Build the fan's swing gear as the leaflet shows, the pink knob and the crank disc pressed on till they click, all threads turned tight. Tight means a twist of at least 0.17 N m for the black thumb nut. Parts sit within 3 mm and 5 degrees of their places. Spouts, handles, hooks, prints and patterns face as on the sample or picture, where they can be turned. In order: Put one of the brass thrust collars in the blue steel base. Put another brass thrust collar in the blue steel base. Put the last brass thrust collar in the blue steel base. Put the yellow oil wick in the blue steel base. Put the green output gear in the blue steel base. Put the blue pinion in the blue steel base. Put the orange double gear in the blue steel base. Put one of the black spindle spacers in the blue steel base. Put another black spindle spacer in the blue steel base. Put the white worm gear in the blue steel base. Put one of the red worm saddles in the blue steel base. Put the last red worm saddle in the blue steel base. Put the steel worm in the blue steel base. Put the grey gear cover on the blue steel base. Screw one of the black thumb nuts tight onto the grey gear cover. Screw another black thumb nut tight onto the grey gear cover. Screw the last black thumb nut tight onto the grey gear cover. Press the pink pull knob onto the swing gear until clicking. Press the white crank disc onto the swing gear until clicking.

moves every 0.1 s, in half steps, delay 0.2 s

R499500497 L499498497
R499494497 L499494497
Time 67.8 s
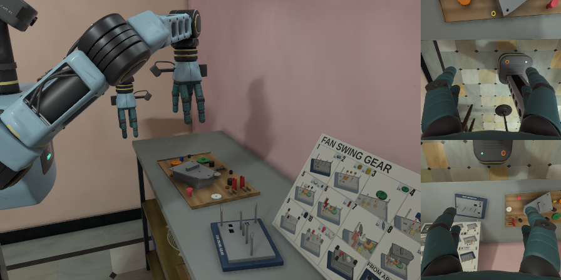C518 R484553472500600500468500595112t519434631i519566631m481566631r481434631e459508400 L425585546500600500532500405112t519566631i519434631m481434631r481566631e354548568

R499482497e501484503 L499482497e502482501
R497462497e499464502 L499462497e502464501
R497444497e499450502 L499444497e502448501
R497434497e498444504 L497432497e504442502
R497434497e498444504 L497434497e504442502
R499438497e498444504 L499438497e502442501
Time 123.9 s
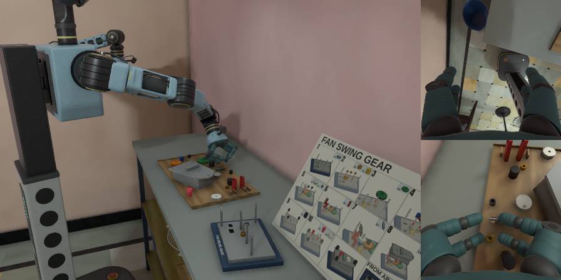C518 R512628571533577445414500449021t519482609i519519610m481518609r481482609e474552536 L391564659500600500558500418112t519566631i519434631m481434631r481566631e317527659

hold
hold
R500510500
R500522502
R500532502
R500532500
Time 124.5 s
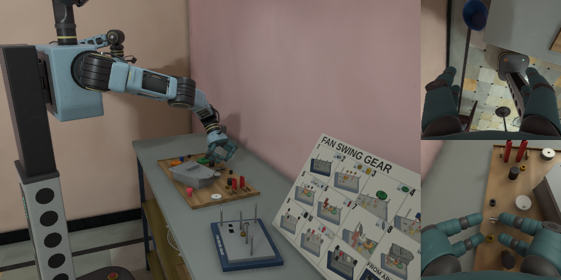C518 R512629571533577445414500449021t519482609i519519610m481518609r481482609e474551536 L391564658500600500558500418112t519566631i519434631m481434631r481566631e317527659

R500526498
R500518498
hold
hold
hold
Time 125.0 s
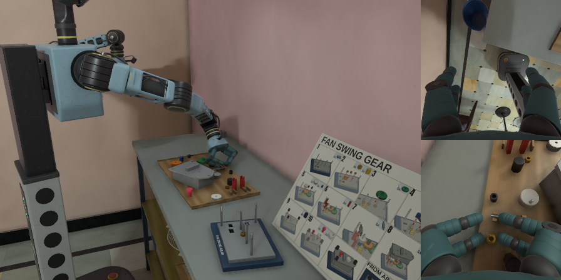C518 R513634572533576444414500449021t519482609i519519610m481518609r481482609e471555539 L391564659500600500558500418112t519566631i519434631m481434631r481566631e317527659

hold
Rt500505500i500495500m500496501r500504501
hold
Rt500505500i500495499m500495500r500505500
Rt500505500i500495500m500495500r500505500
Rt500505500i500495500m500495500r500505500
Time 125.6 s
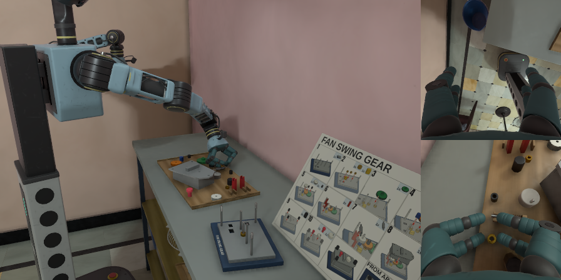C518 R513634572533577445414500449014t519485609i519516610m481517609r481483609e471555539 L391564658500600500558500418112t519566631i519434631m481434631r481566631e317527659

Rt500505500i500495500m500495500r500505500
Rt500505500i500495500m500500499r500501500
Rt500505500i500495500m500501500
Rt500500499i500499500m500499500r500502499
Rt500499499i500500499m500497499
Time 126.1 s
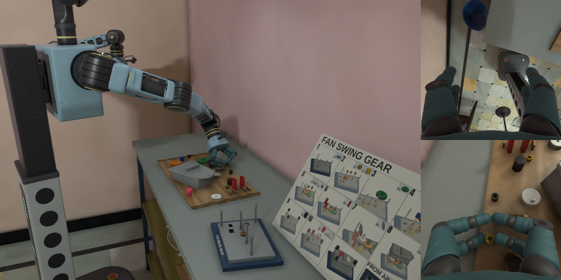C518 R513634572533577445414501449000t519493609i519508609m481512609r481484610e471555539 L391564658500600500558500418112t519566631i519434631m481434631r481566631e317527659

R495502495t500500499i500499498m500496499r500504499
Ri500499499
hold
R497500496
hold
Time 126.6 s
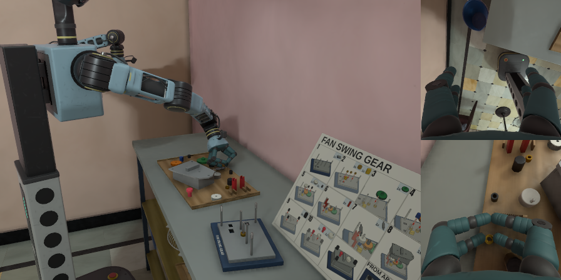C518 R513634572533577445414500449000t519493609i519508609m481511609r481484609e471555539 L391564659500600500558500418112t519566631i519434631m481434631r481566631e317527659

R497498496
R497494496
R497486496
R499478496
R499474496
R499476496
R499482496
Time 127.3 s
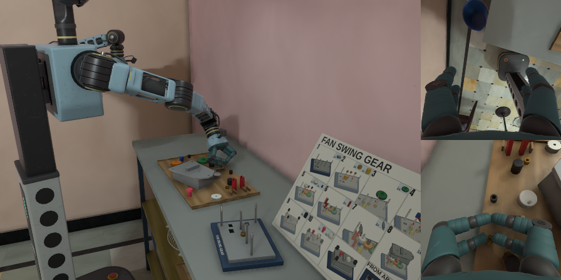C518 R512632572533577445414500449000t519493609i519508609m481509608r481487609e472554538 L391564659500600500558500418112t519566631i519434631m481434631r481566631e317527659

hold
hold
hold
hold
R498498500507512503500t500499500i500500499m500501500r500499500
R497500505513526506500t500495500i500504500m500504500r500497500
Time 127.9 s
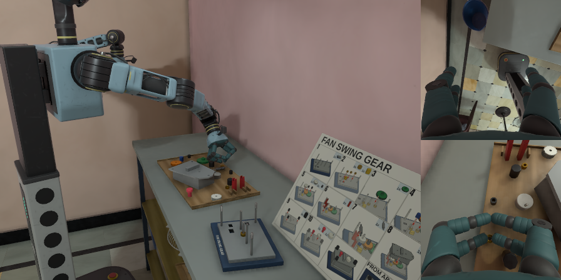C518 R512629572533577445414500449000t519493609i519508609m481509608r481487608e473552537 L391564659500600500558500418112t519566631i519434631m481434631r481566631e317527659

R498500513526550510500t500490501i500509501m500508501r500495501
R497502517537572512500t500490501i500510501m500509501r500495501
R500502520546588510500t500493500
R500502522552596505500r500498500
R503502520555600499500e533494447
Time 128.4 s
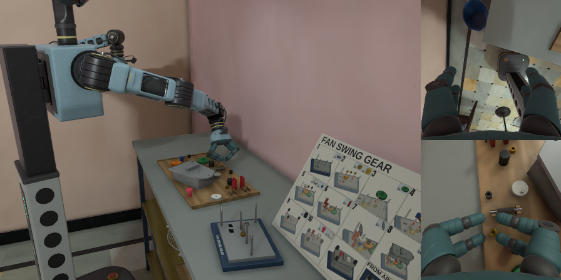C518 R512629574517584448405501469013t519485609i519514609m481515609r481484609e472553538 L391564659500600500558500418112t519566631i519434631m481434631r481566631e317527659

R505502517556602492500e546492417
R505502515554600484500
R504502513549596479500
R502504510539580481500
R501506506528560485500
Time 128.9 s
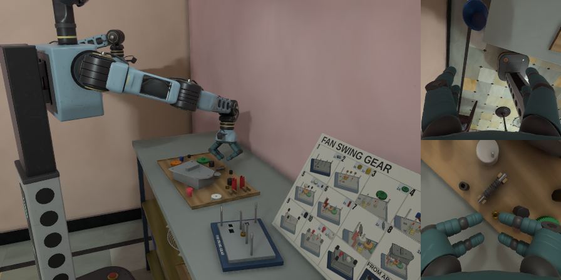C518 R512631579494598479407502536020t519482609i519518610m481519609r481482609e478552528 L391564658500600500558500418112t519566631i519434631m481434631r481566631e317527659

R500504502517536491500
hold
R498500498504506497500
hold
hold
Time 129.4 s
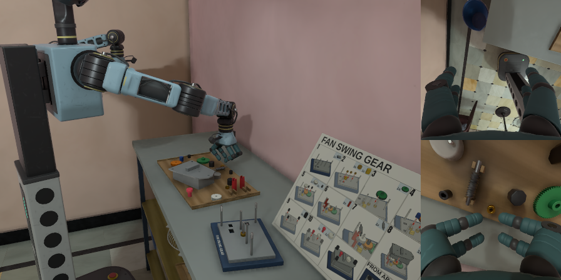C518 R513632581499600500429500570020t519482609i519518610m481519609r481482609e481553515 L391564658500600500558500418112t519566631i519434631m481434631r481566631e317527659

hold
R500500498
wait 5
R498498498
hold
hold
hold
R500512498
R500524498
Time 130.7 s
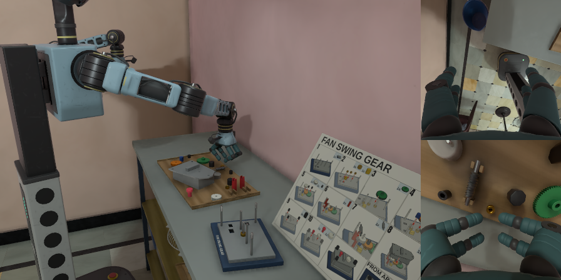C518 R513632581500600500429500570020t519482609i519518610m481519609r481482609e481553515 L391564658500600500558500418112t519566631i519434631m481434631r481566631e317527659

R500534498
R500534498
R498528498
R498520498
hold
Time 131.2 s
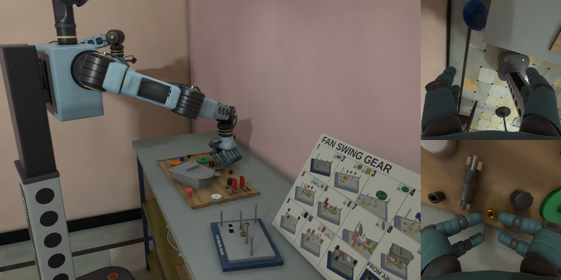C518 R513636581500600500429500570020t519482609i519518610m481519609r481482609e480555517 L391564658500600500558500418112t519566631i519434631m481434631r481566631e317527659

Ri500501500
hold
hold
Rt500504501i500496501m500495500r500505500
hold
Rt500504501m500495500r500505500
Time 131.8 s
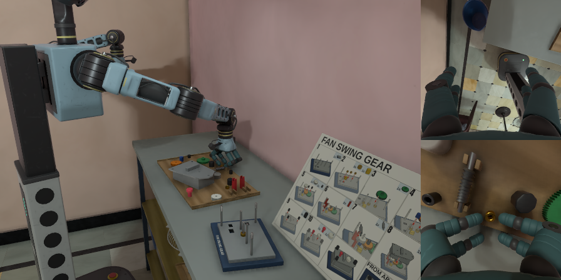C518 R513638581500600500429500570020t519482608i519518608m481519609r481482609e480556518 L391564658500600500558500418112t519566631i519434631m481434631r481566631e317527659

Rt500505501i500496501m500495500r500505500
Ri500496501m500495500r500505500
Rt500499500i500500501m500495500r500505500
Rt500499500m500495500r500505500
Ri500501500m500495500r500505500
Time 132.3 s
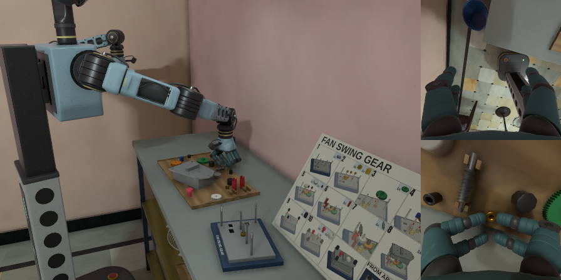C518 R513638581500600500429500570012t519487609i519515609m481512609r481489609e480556518 L391564658500600500558500418112t519566631i519434631m481434631r481566631e317527659

Ri500499500m500499499r500500499
Rt500501500r500500499
Ri500498500m500500499
Rm500499499
R500502498
R500498498
R499490496
R499482496
R499474496
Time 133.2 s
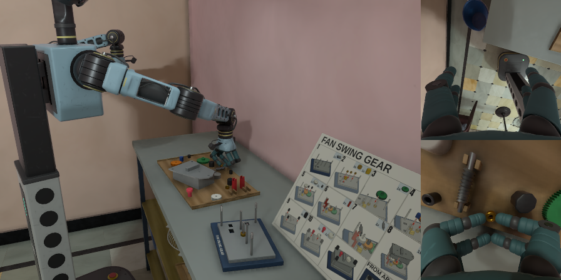C518 R513638581500600500429500570012t519486608i519514608m481507609r481493608e480556518 L391564658500600500558500418112t519566631i519434631m481434631r481566631e317527659

R498472498
R498476498
hold
hold
hold
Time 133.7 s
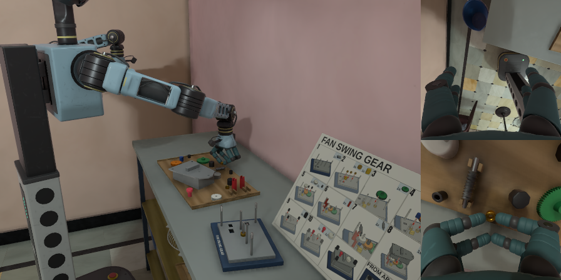C518 R513635581500600500429500570012t519486609i519514609m481507609r481493608e481555516 L391564658500600500558500418112t519566631i519434631m481434631r481566631e317527659

hold
R499488494
R500478488500502500500
R504468463500508500500e513482459
R506466430500514500500e518476428
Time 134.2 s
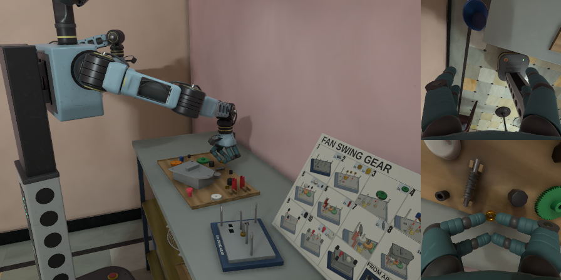C518 R513633581500600500429500570012t519486609i519514609m481507609r481493608e481554515 L391564658500600500558500418112t519566631i519434631m481434631r481566631e317527659

R510468395500522500500e517472400
R512472370500528502500
R513474356500532502500
R514478349500534502500
R514478349500534500500
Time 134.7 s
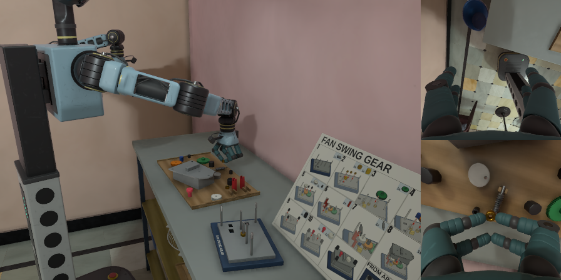C518 R514627568501600500436500577012t519486609i519514609m481507609r481493608e484550500 L391564658500600500558500418112t519566631i519434631m481434631r481566631e317527659

R514480347500534500500
R514482347498534500500
R512484348498534502500
R514484349498534502500
R512484350500534502500
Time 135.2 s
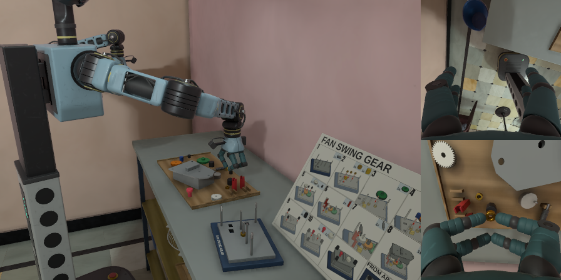C518 R517623538501600501456500590012t519486609i519514609m481507609r481493608e479544475 L391564658500600500558500418112t519566631i519434631m481434631r481566631e317527659

R512484348498532500500
R512482348500532500500
R512484348498532500500
R512484350498534500500
R510486350498534500500
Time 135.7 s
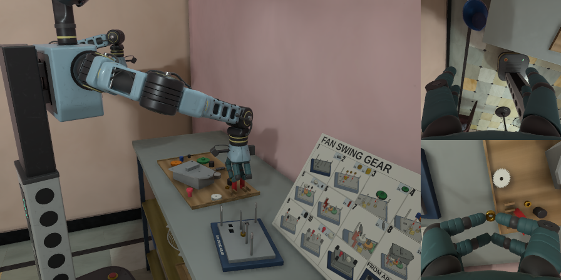C518 R521620505500600501480499598012t519486609i519514609m481507609r481493608e469537457 L391564658500600500558500418112t519566631i519434631m481434631r481566631e317527659

R510486350500534500500
R510486348500534500500
R510486348500534500500
R510486348498534500500
R510486350498534500500
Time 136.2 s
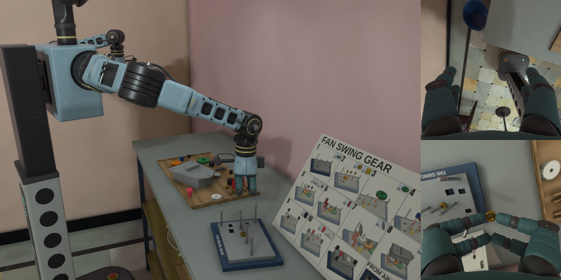C518 R523617478500600501501499600012t519486609i519514609m481507609r481493608e460530448 L391564658500600500558500418112t519566631i519434631m481434631r481566631e317527659

R509490354498532498500e486498488
R509494364498530498500
R506506395498522498500
R502516431498516500500
R500516464
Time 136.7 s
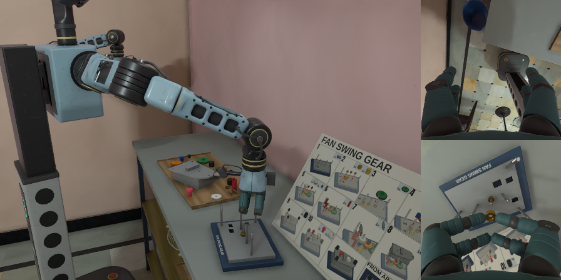C518 R525616448500600501524499597012t519486609i519514609m481507609r481493608e456528445 L392564658500600500558500418112t519566631i519434631m481434631r481566631e317527659

hold
hold
R498500498500500498500
hold
hold
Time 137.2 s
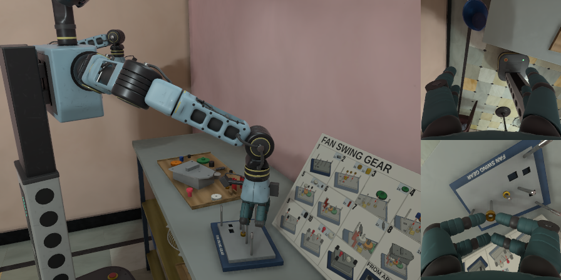C518 R526618439499600500530500595012t519486609i519514609m481507608r481493608e457530446 L392564658500600500558500418112t519566631i519434631m481434631r481566631e317528659

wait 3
R496498503
hold
R496498503
hold
hold
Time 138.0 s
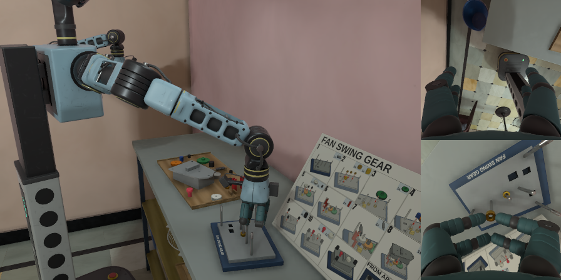C518 R526618439500600500530500595012t519486609i519514609m481507609r481493608e457530446 L392564658500600500558500418112t519566631i519434631m481434631r481566631e317528659

hold
R498500500
R498504502
R498506502
R498506500
R498506500
R498506500
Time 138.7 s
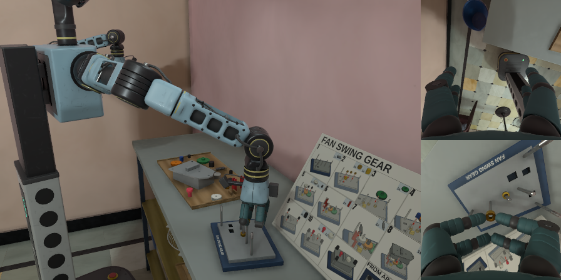C518 R526619440500600500530500595012t519486609i519514609m481507608r481493608e457530446 L392564658500600500558500418112t519566631i519434631m481434631r481566631e317528659

R498506500
R498506500
hold
hold
hold
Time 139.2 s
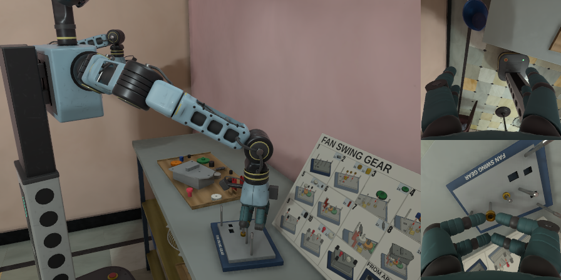C518 R526620440500600500530500595012t519486609i519514609m481507608r481493608e458530446 L392564658500600500558500418112t519566631i519434631m481434631r481566631e317528659

hold
R498512500
R498526500
R498544500
R498554500
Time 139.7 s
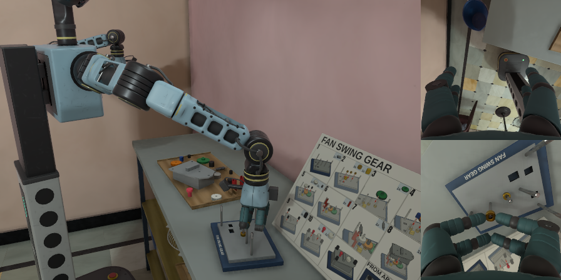C518 R526621440500600500530500595012t519486609i519514609m481507608r481493608e458531447 L392564658500600500558500418112t519566631i519434631m481434631r481566631e317528659

R496554499
R498548498
R496536501
R498524500
hold
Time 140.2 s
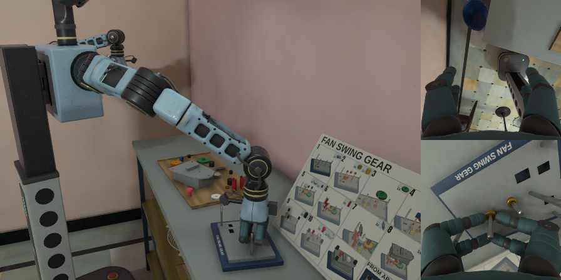C518 R526632440500600500530500595012t519486609i519514609m481507609r481493608e462535450 L392564658500600500558500418112t519566631i519434631m481434631r481566631e317528659

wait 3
Ri500499499
Rt500499500i500500501
Rt500498500i500502500m500502500r500498500
Rt500495500i500505500m500505500r500495500
Rt500494500i500507500m500511500r500490500
Rt500494500i500506500
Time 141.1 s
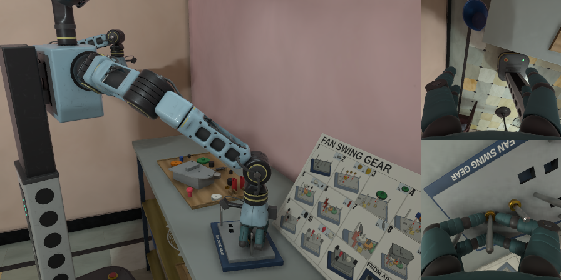C518 R526634440500600500530500595013t519485609i519514609m481508608r481492608e463536451 L391564658500600500558500418112t519566631i519434631m481434631r481566631e317528659

Ri500505500
Rt500497500r500497500
Rt500501501i500500501
Rt500501500i500498500m500499500r500501500
hold
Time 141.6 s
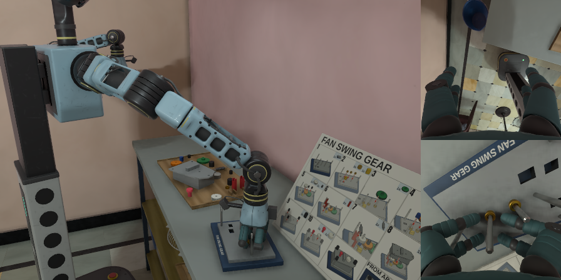C518 R526634440500600500530500595026t519478609i519521609m481518609r481482609e463536451 L392564658500600500558500418112t519566631i519434631m481434631r481566631e317528659

hold
R498490500
R498478500t500501500i500499500
R498458500
R498442498
R498432500i500499500r500499500
R498430498t500501501i500500501m500501501r500498501
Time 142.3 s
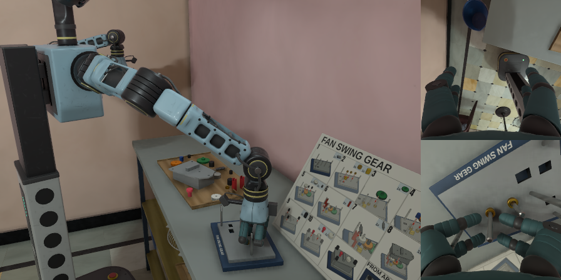C518 R526630440500600500530500595023t519480608i519519608m481517608r481483608e462535450 L392564658500600500558500418112t519566631i519434631m481434631r481566631e317528659

R498440500
R498454500
R498472500t500501500m500501500r500499500
hold
hold
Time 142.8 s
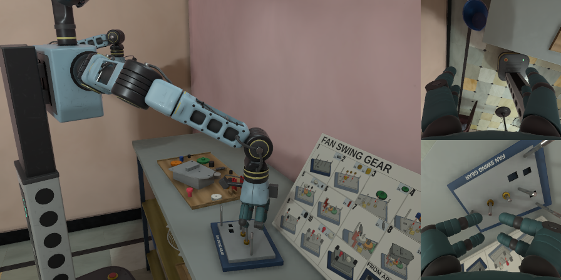C518 R526619440500600500530500595022t519481609i519519609m481518609r481482609e457530446 L391564658500600500558500418112t519566631i519434631m481434631r481566631e317528659

hold
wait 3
Rt500498503i500501503m500502503r500498503
Rt500489513i500511513m500511513r500489513
Rt500473520i500529521m500529521r500471521
Rt500463518i500540519m500540519r500460519
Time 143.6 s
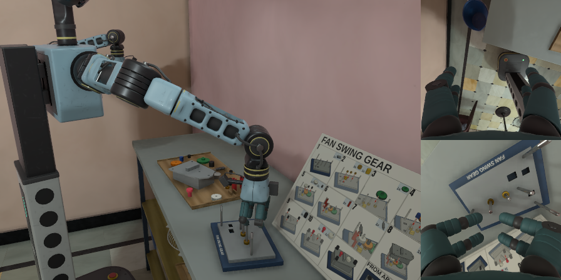C518 R526618440500600500530500595023t519480611i519520611m481520611r481480611e457529446 L392564658500600500558500418112t519566631i519434631m481434631r481566631e317528659

Rt500465509i500535510m500535510r500465510
Ri500520502m500520502r500480502
hold
Rt500498499i500505499m500505499r500495499
hold
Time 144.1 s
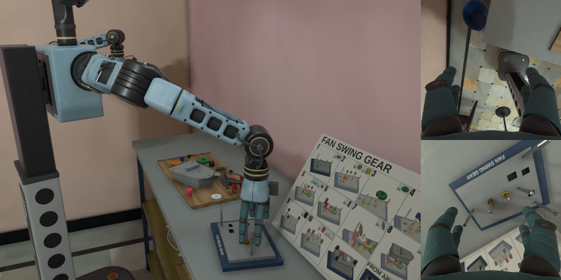C518 R526618440500600500530500595111t519435632i519562632m481562632r481438632e457529446 L392564658500600500558500418112t519566631i519434631m481434631r481566631e317528659

Rt500511500i500489500m500489500r500511500
Rt500512500i500489500m500488500r500512500
Rt500511500i500489500m500489500r500511500
Rt500510499i500491499m500490499r500510499
Rt500511500i500490500m500489500r500511500
Rt500511500i500490500m500489500r500511500
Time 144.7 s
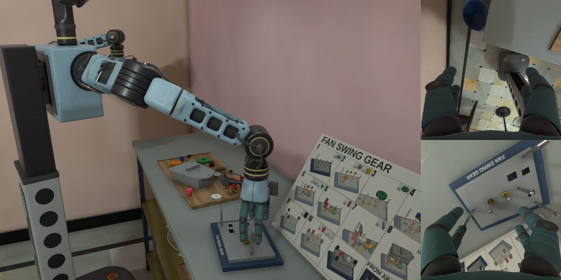C518 R526618440500600500530500595092t519446632i519554632m481554631r481446631e457529446 L392564658500600500558500418112t519566631i519434631m481434631r481566631e317528659

Rt500512500i500489500m500488500r500512500
Rt500511500i500490500m500489500r500511500
Rt500511500i500490500m500489500r500511500
Rt500512500i500489500m500488500r500512500
Rt500505500i500488500m500488500r500512500
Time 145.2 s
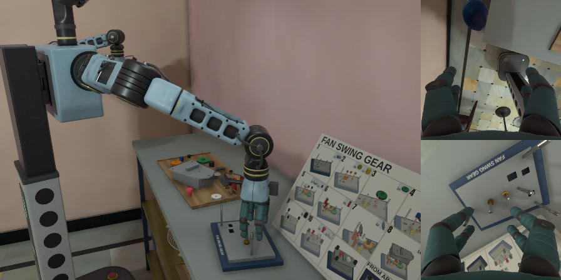C518 R526618440500600500530500595057t519465631i519539632m481537631r481463631e457529446 L392564658500600500558500418112t519566631i519434631m481434631r481566631e317528659

Rt500506500i500489500m500494500r500506500
Ri500494500m500495500r500505500
Rt500503499i500496499m500496499r500504499
R496490503500504500500t500503499i500496499m500494499r500506499
R497474509500508498500t500501500i500499500m500499500r500501500
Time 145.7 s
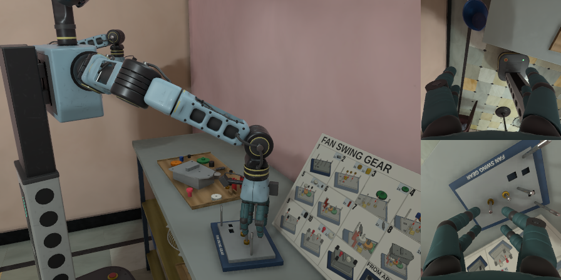C518 R526618440500600500530500595034t519475631i519526632m481525631r481474631e457529446 L392564658500600500558500418112t519566631i519434631m481434631r481566631e317528659

R493460532500526498500m500501500
R491450563497552496500
R484452594497578494500
R480458619495598493500
R477470634495608493500
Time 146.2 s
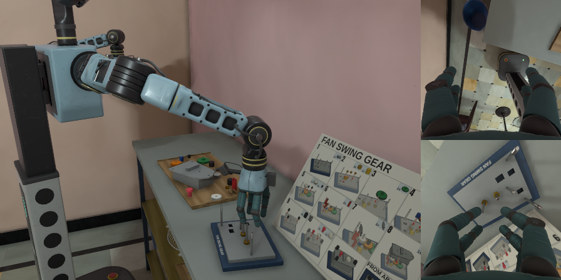C518 R525612446501600499546500589031t519477631i519524632m481523631r481477631e455527444 L392564658500600500558500418112t519566631i519434631m481434631r481566631e317528659

R474480641493612493500
R473490645493614495500
R471496647493616495500
R472502651493618497500
R472508653492618499500
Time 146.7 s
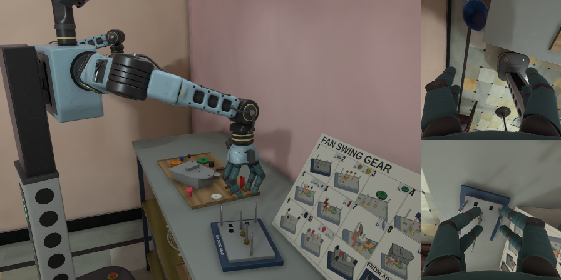C518 R521607472502600492594501535031t519477631i519524632m481524631r481477631e454525444 L392564658500600500558500418112t519566631i519434631m481434631r481566631e317527659

R472512655492616501500
R473518657490616502500
R475522659492614503500e572562587
R477530658492614503500e568560598
R478538654493608505500e561558605
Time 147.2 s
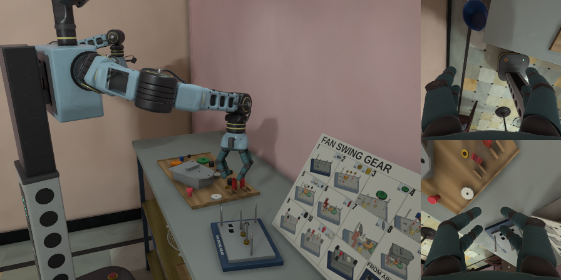C518 R516609500495599487593500464031t519477631i519524632m481524631r481477631e467535454 L392564658500600500558500418112t519566631i519434631m481434631r481566631e317528659

R481550645495602505500e549556603
R485556620497584505500
R488556583499560504500
R492544546500536502500
R496526521
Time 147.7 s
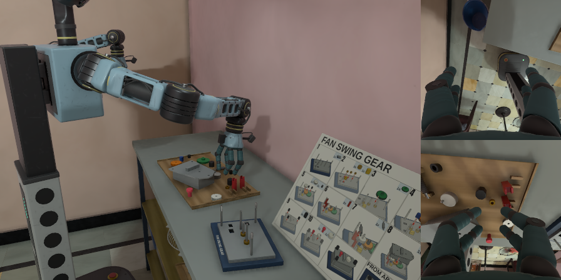C518 R512619532482598491542500409031t519477631i519524632m481524631r481477631e478547474 L392564658500600500558500418112t519566631i519434631m481434631r481566631e317527659

hold
hold
hold
hold
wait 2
R499500496
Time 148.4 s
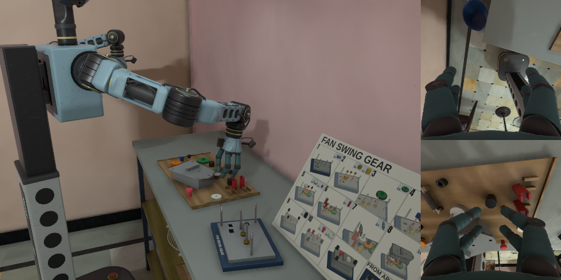C518 R511623536480598494532500405031t519477631i519524632m481524631r481477631e479551479 L391564658500600500558500418112t519566631i519434631m481434631r481566631e317527659

hold
R499500496
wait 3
R498510500500502500500
R498520502500504500500
R498530502
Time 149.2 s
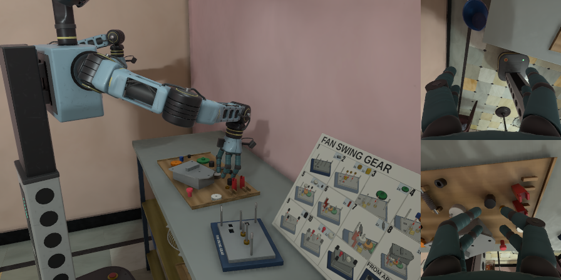C518 R511623536480598494532500405031t519477631i519524632m481524631r481477631e479551479 L391564658500600500558500418112t519566631i519434631m481434631r481566631e317527659

R498530500
R498526500
R500518498
hold
hold
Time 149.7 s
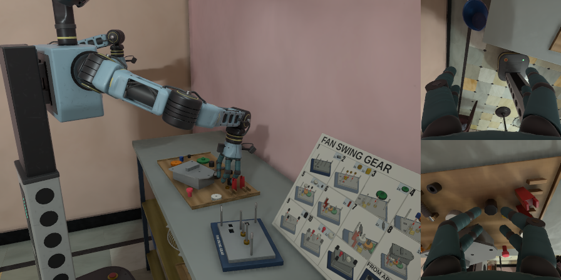C518 R511629536480598494530500405031t519477631i519524632m481524631r481477631e479553480 L391564658500600500558500418112t519566631i519434631m481434631r481566631e317527659

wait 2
Rt500505500i500494500m500490500r500505500
hold
Rt500505500i500494500m500495500r500506500
Rt500505500i500494500m500496500r500506500
Rt500501499i500497499m500499499r500502499
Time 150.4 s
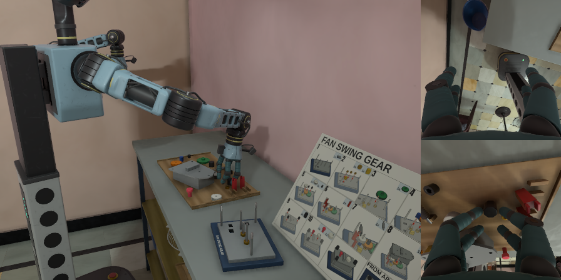C518 R512630536480598494530500405024t519480631i519520632m481517631r481480631e479553480 L391564658500600500558500418112t519566631i519434631m481434631r481566631e317527659

Rt500507497i500489495m500490496r500509496
Rt500512495i500480491m500482492r500517492
Rt500516493i500475488m500478489r500521490
Rm500485493r500515493
Ri500476489
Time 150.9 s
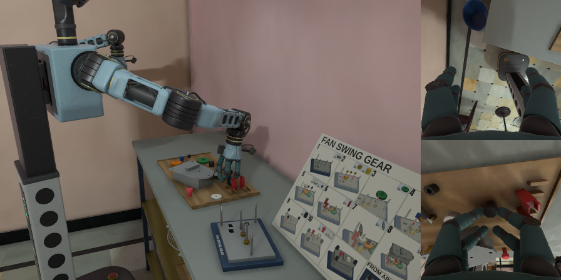C518 R512630536480598494530500405017t519483631i519517631m481507628r481491628e479553480 L391564658500600500558500418112t519566631i519434631m481434631r481566631e317527659

R498496500
R498488500m500487493
R500484510
R501486528500498500500
R503494542
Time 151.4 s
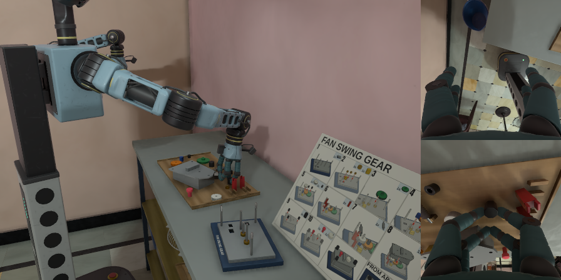C518 R512629536480598494530500405016t519484630i519516631m481504627r481493627e479553480 L391564658500600500558500418112t519566631i519434631m481434631r481566631e317527659

R504498546500496500500
R504502536
R501508520
R499510508
R498510500
